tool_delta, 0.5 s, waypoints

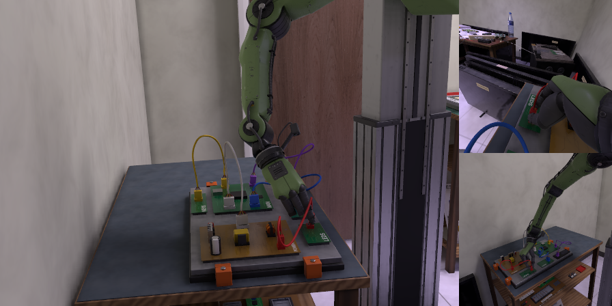R 150 429 996, 43 90 0, 6 -3 -100, 0, tips 17 37 124, 16 58 125, 6 45 62, -10 43 56. Base. Camera 1271, -1 27 96, 100 5 0

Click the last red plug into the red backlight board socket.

R499498497498503496500t501522491i505476490m500500500r500499501 B500500500
